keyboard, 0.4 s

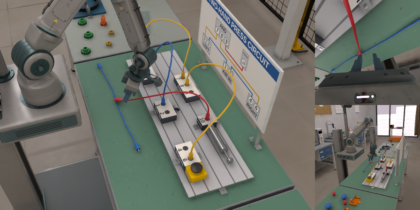R -122 1043 1066, -35 93 8, -19 1 -98, 32. Camera 1928, 0 72 70, 100 0 0

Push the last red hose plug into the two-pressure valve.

> a31 f21 w36 i3 e6 j10
